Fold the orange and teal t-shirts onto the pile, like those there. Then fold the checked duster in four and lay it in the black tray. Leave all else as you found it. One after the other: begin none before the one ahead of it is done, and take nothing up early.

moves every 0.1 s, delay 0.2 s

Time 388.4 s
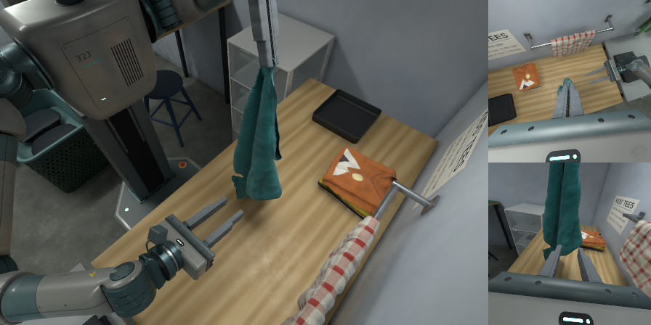C555 R493644320563532571575500434041e367639278 L511570353516591462421489439003e534550445

R504499503 L499498502503510496500e496491504
hold
R501499501
hold
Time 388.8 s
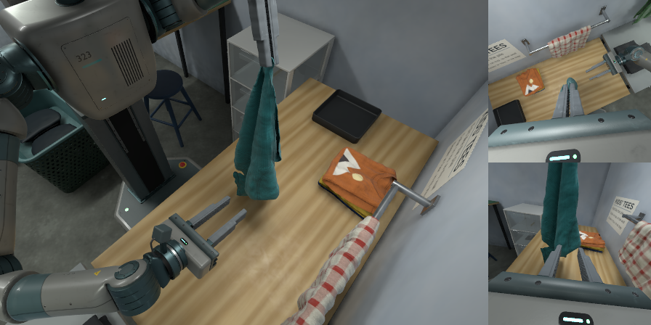C555 R494644321563531571575500434041e369640278 L510570353517591463414495449003e533547446

L499499501
hold
hold
hold
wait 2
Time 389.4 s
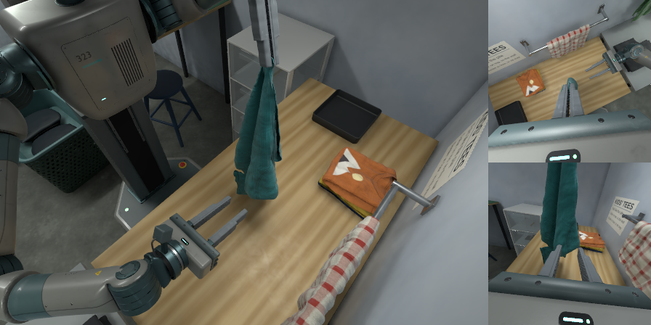C555 R495644321563531571575500434041e369640278 L511570353517592463413496450003e532546446

hold
hold
hold
hold
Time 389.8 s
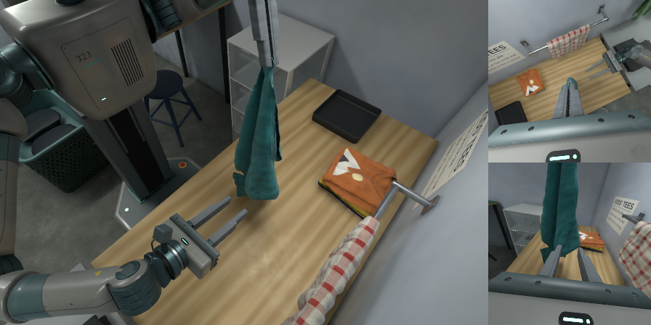C555 R495644321563531571575500434041e369640278 L510570353517592463413496450003e532546446

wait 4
R501497501501499500500 L499499502501504498500
R502495501501497500500 L498499503501508496500
R504494501500496500500 L497499503502512495500
R505493501500495500500 L497499504502514494500
R506493501500494500500 L496499504503516493500
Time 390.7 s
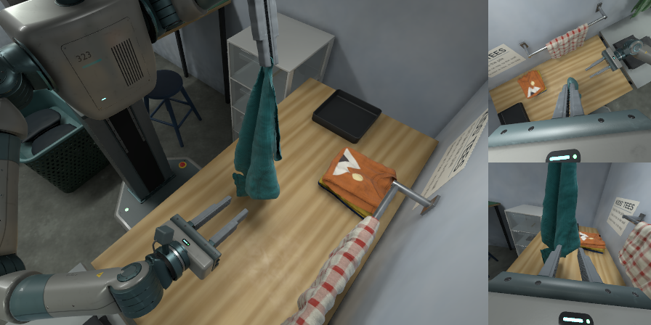C555 R495643320562531572576500435041e370640278 L510570354517591463411499455003e532547446

R507492501500493500497 L495499504504518492500
R508492500500492500500 L495499504504520492500
R508491501500492500500 L495499505504521492500
R508491501500492500500 L495499505504521492500
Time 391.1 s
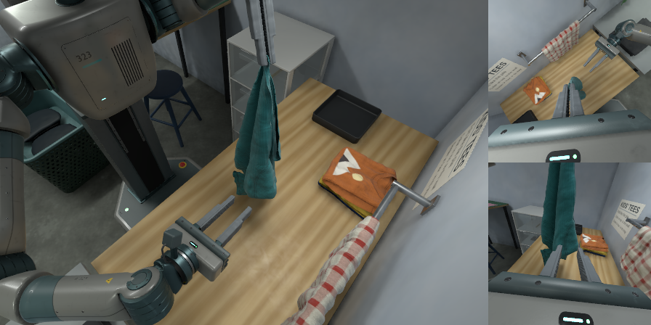C555 R498641320556531577581500441038e376639278 L509570355517591463404508474003e533547446

R507491501500493500500 L496499505504520491500e501501500
R506492501500493500500 L495499504503519492500e500501500
R505492501500494500500 L495499504503517493500
R504493501501495500500 L496499504503514494500
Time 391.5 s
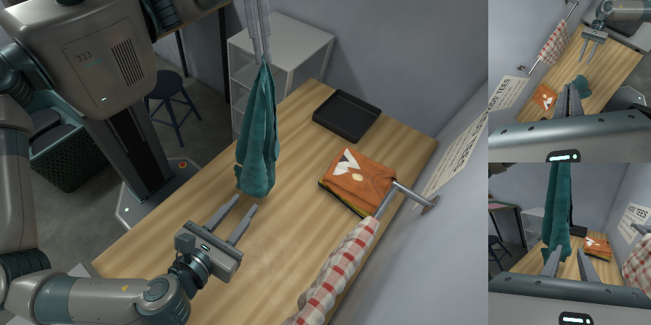C555 R501638320549530582586501449038e385636279 L508570356517591463402518499003e533548446

R504494501501496500500 L497499503502511495500
L498499502501507497500
hold
hold
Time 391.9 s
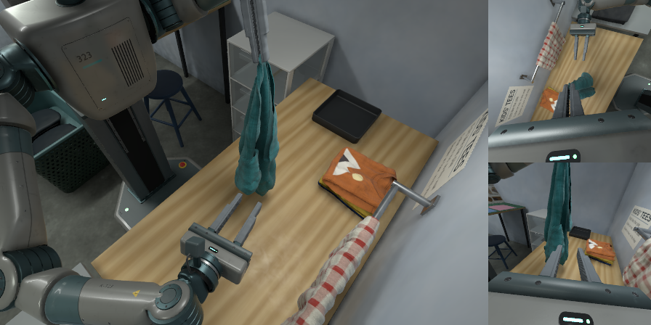C555 R502636320543529585589501454038e391634280 L507570357518591463404525516003e533548446

hold
hold
hold
hold
